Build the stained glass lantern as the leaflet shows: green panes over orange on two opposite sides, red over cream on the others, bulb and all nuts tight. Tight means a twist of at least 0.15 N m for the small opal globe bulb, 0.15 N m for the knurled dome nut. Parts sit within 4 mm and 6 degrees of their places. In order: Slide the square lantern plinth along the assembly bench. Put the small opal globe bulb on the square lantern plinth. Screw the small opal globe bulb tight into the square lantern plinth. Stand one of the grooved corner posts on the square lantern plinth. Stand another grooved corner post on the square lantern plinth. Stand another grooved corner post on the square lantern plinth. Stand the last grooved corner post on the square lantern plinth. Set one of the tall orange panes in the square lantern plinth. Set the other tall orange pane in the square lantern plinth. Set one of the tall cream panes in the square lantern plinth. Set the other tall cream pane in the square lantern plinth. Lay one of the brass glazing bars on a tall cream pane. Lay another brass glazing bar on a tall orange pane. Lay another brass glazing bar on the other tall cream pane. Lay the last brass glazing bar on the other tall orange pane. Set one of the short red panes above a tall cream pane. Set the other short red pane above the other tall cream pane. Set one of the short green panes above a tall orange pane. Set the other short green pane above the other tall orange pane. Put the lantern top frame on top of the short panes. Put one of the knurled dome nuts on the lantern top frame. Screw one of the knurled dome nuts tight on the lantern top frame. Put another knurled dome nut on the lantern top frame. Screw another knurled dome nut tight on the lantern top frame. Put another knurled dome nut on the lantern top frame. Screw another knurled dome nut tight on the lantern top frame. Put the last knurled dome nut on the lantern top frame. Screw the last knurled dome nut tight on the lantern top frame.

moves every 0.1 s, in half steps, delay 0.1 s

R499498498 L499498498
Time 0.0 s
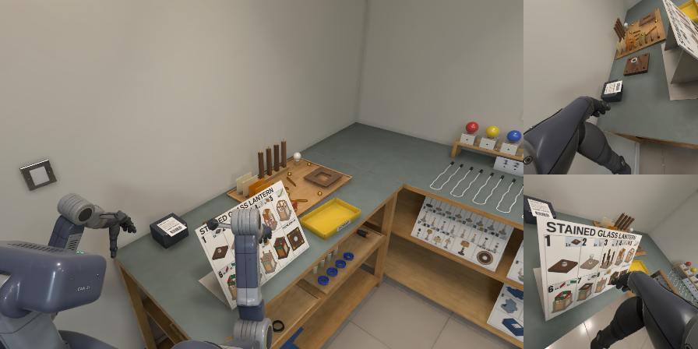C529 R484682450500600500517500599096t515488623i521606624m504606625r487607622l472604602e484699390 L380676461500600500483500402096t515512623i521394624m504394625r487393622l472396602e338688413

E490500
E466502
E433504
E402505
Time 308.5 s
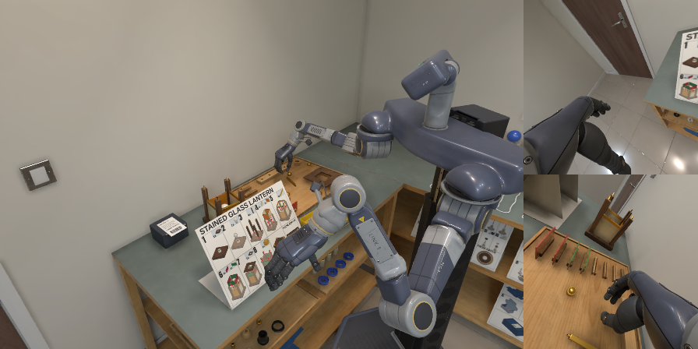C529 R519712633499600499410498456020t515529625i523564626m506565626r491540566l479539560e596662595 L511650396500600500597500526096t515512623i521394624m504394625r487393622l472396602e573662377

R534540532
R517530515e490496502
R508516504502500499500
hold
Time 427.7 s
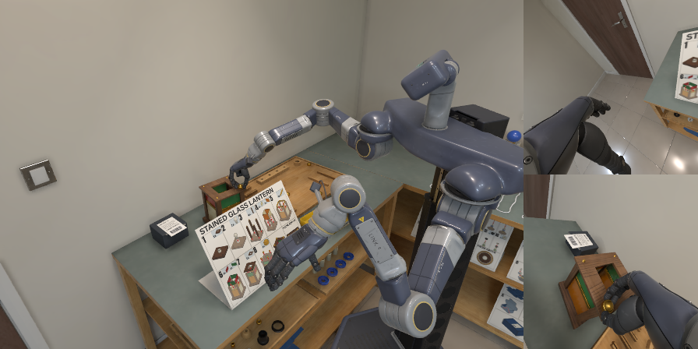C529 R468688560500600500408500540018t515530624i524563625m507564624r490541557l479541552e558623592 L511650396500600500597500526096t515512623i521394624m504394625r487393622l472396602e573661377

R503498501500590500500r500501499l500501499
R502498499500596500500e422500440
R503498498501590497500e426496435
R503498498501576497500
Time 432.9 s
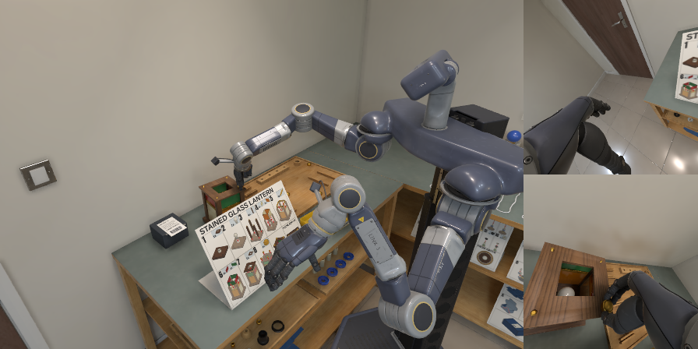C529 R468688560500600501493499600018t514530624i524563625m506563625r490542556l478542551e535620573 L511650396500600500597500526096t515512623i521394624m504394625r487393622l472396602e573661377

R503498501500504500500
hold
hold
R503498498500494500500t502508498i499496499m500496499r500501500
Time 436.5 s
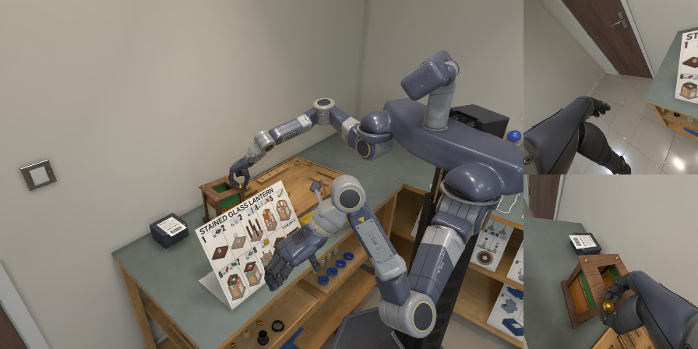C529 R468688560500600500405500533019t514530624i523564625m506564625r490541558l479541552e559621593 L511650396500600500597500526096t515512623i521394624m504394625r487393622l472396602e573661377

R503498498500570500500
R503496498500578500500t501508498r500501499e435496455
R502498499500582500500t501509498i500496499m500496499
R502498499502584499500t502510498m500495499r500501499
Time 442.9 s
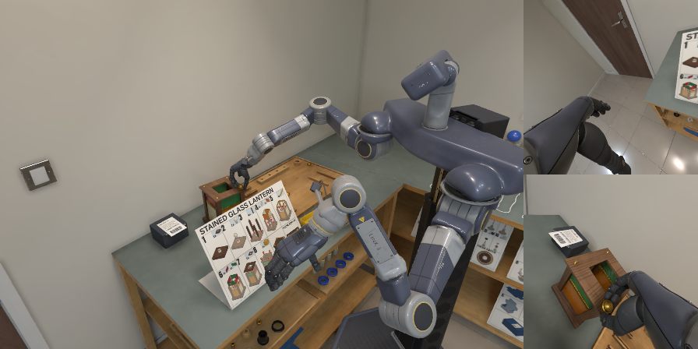C529 R468688560501600500409500542025t515527624i524566625m507567625r490543556l478542551e557620591 L511650396500600500597500526096t515512623i521394624m504394625r487393622l472396602e573662377

R502498499498426501500i500502500m500501500r500498506l501498505
R502498499498430501500t500499500r500500505l500499503
R502498499498434501500t500503500i500498500m500497500r500499507l501498506
R503498501499450503500t500505500m500496500r500499505
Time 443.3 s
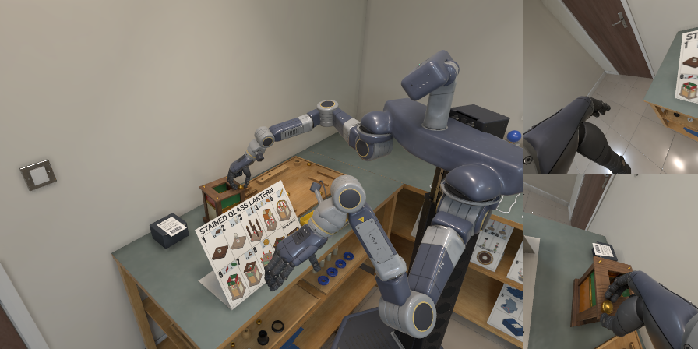C529 R468688559501600500401501486027t515526624i524568625m507568625r490541561l478540555e565626596 L511650396500600500597500526096t515512623i521394624m504394625r487393622l472396602e573662377

R503500501501470502500i500497500m500496500
R502498499500490500500t500499500i500497500m500496500
R501498497500504500500t500499500i500497501m499500500e494486499
R503498498500522500500i500496501e497476499
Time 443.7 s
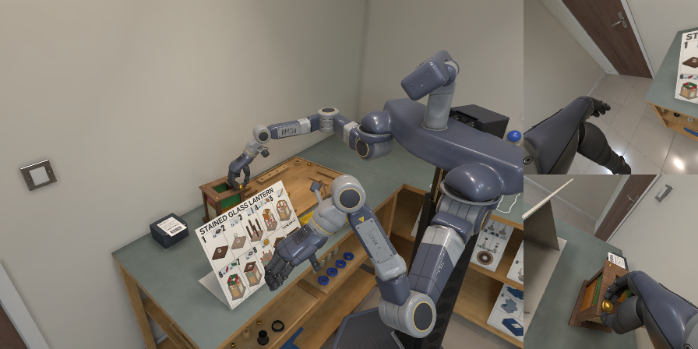C529 R468688560500600500407500462021t515528625i524564625m507564625r490540566l479539560e565633596 L511650396500600500597500526096t515512623i521394624m504394625r487393622l472396602e573662377

R503498498500536500500t500504499i499500500m500499500
R503498501500548500500t501513497i499497498m500494498r500500498l500500498
R503498501502554499500t501514496i499496498m500493498r500500497e483454490
R502498499500552500500t502515496i499493498m500493497l501500497
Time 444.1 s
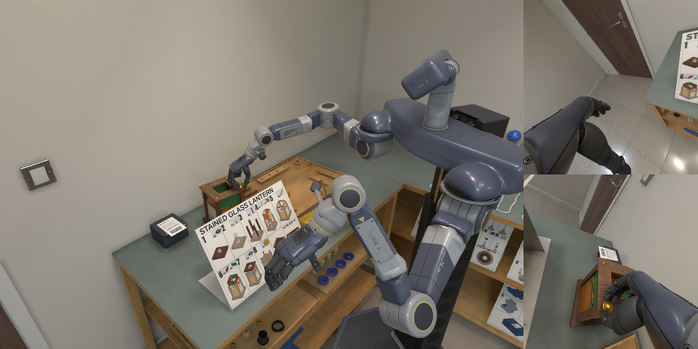C529 R468688560500600500401500486019t514529624i524563625m506563625r490540566l479539559e565626596 L511650396500600500597500526096t515512623i521394624m504394625r487393622l472396602e573661377

R502496499501546502500m500492497r500500497
R502496499501534502500t503514496r500500497l501501497
R502496499500520500500m499492497e484488491
R502498499500510500500r500500497l500500498
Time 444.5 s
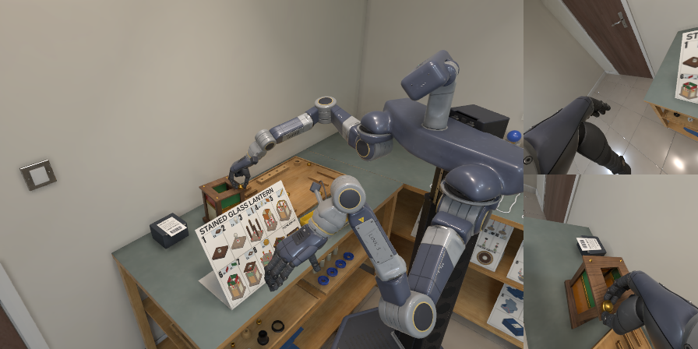C529 R468688560500600500402500520018t514530624i524562625m507563625r490540562l479539556e561620594 L511650396500600500597500526096t515512623i521394624m504394625r487393622l472396602e573661377

Rl500500498
Rt503516495r500501497l500500498
Rt504518494i499492497m500491496l500501498
R502498499500502500500t503515496i499494498m500493497
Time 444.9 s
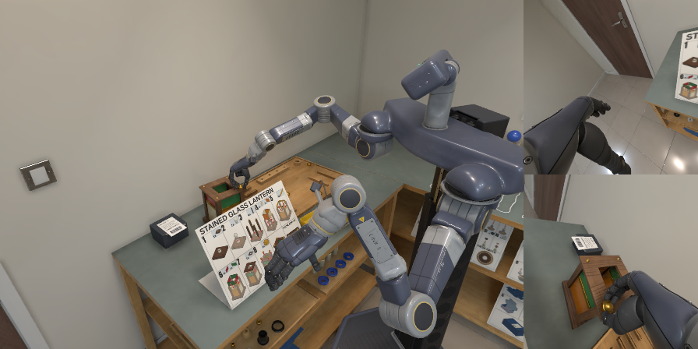C529 R468688560500600500403500524017t514530624i524562625m506563625r490540559l479540553e560619593 L511650396500600500597500526096t515512623i521394624m504394625r487393622l472396602e573661377

R503498501500514500500r500501499l500501499
R503498501500528500500l500501499
R502498499500538500500r499501499
R502498499500540500500r499501499l500501499e466492480
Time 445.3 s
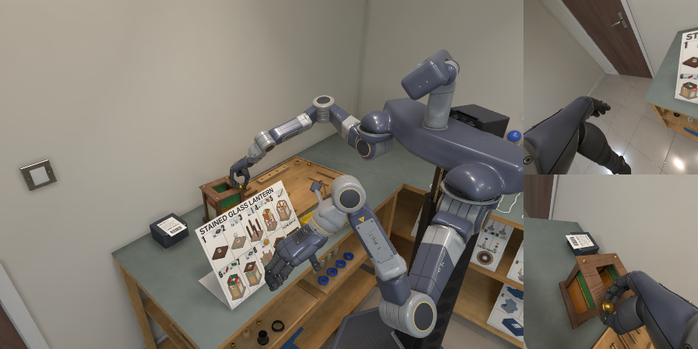C529 R468688560500600500406500534017t514530624i524562625m506563625r490541557l478541552e559619592 L511650396500600500597500526096t515512623i521394624m504394625r487393622l472396602e573661377

R502498499500526500500
R502498499500510500500t504515496r500501499
Rt504516495m499492497
R503498501t505518494i498493497m499491496
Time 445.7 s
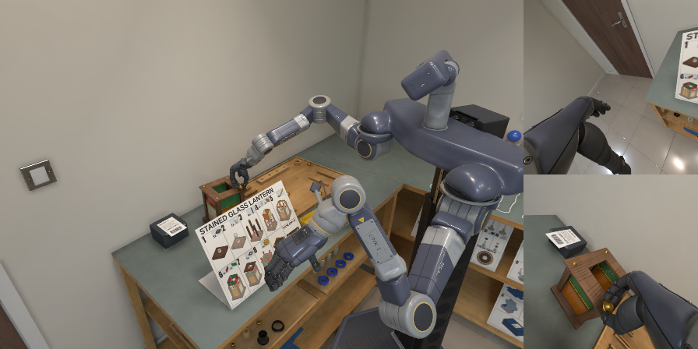C529 R468688559500600500415500552017t514530624i524562625m506563625r490542556l478542551e555618590 L511650396500600500597500526096t515512623i521394624m504394625r487393622l472396602e573661377

R503498501500502500500t505521493i498491497m499489496r500501500
R502498499500514500500
R502498499500528500500m500490496
R502498499500538500500
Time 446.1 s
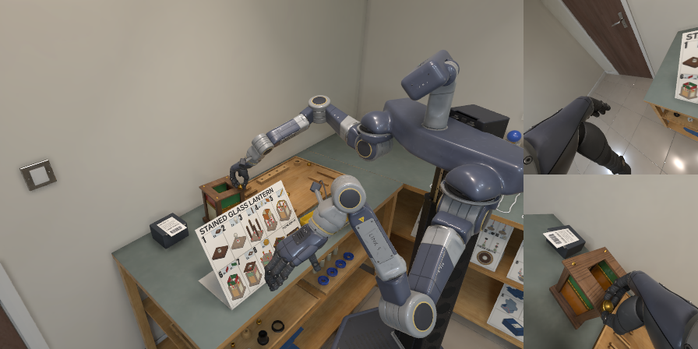C529 R468688560500600500417500556016t514530624i524562625m505562625r490543556l478542551e554618589 L511650396500600500597500526096t515512623i521394624m504394625r487393622l472396602e573661377

R502498499502540499500e467496477
R502498499502526499500
hold
R503498501500502500500
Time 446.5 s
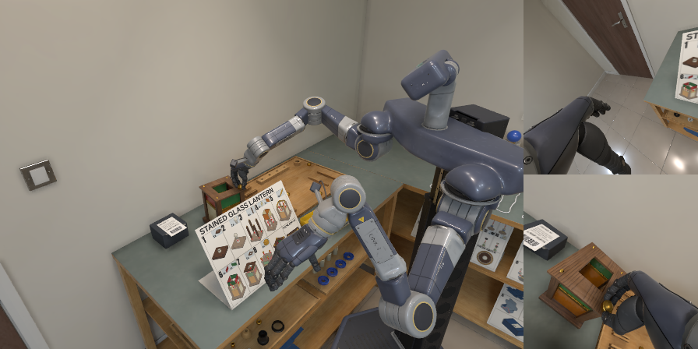C529 R468688559500600500433500575016t513530624i524562625m506562625r490543556l478542551e548618585 L511650396500600500597500526096t515512623i521394624m504394625r487393622l472396602e573661377

hold
R503498501500502500500
R503498501501514502500
R503498501501530502500
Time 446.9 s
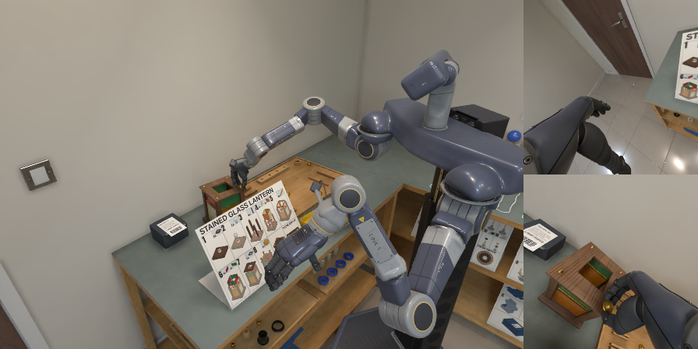C529 R468688560500600500434500575016t513530624i524562625m506562625r490543556l478542551e548618585 L511650396500600500597500526096t515512623i521394624m504394625r487393622l472396602e573661377

R503498501500538500500
R502498499500540500500t507521493e465504471
R503498501500528500500
hold
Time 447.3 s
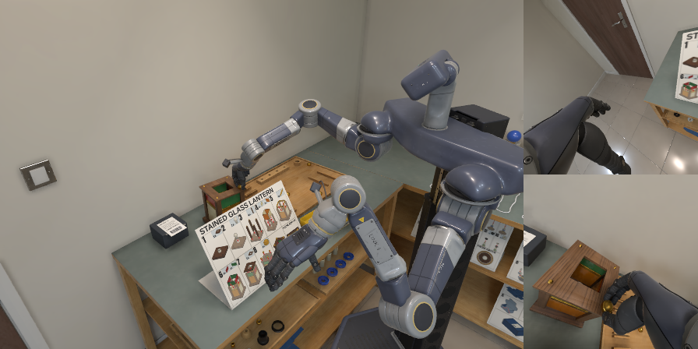C529 R468688559500600500456500590016t512530624i524562625m506562625r490543556l478542551e543619581 L511650396500600500597500526096t515512623i521394624m504394625r487393622l472396602e573661377

R503498501
hold
R503498501500502500500
R503498501500508500500
R503498501500516500500
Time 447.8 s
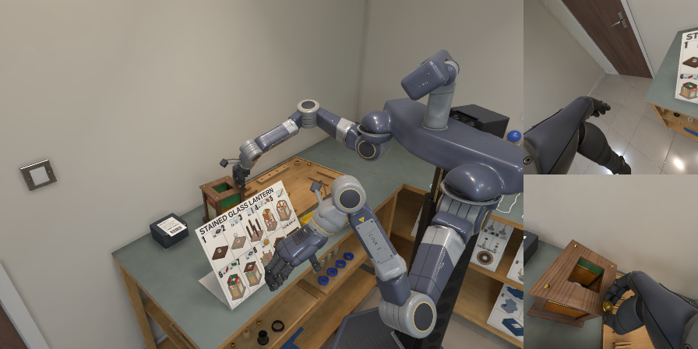C529 R468688560500600500460500592016t513530624i524562625m506562625r490543556l478542551e542619580 L511650396500600500597500526096t515512623i521394624m504394625r487393622l472396602e573661377

R503498501500520500500t509521493m500490495
R503498501500522500500
R503498501500514500500
hold
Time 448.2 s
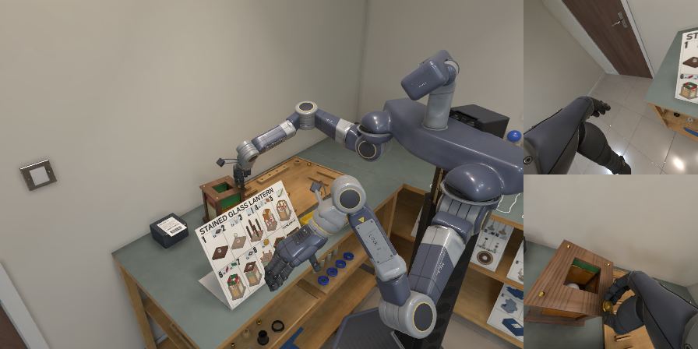C529 R468688560500600500472500596016t513530624i524562625m506562625r490543556l478542551e539620578 L511650396500600500597500526096t515512623i521394624m504394625r487393622l472396602e573661377

hold
R503498501500512500500
R502498499500522500500
R502498499500526500500t510522492e480502478
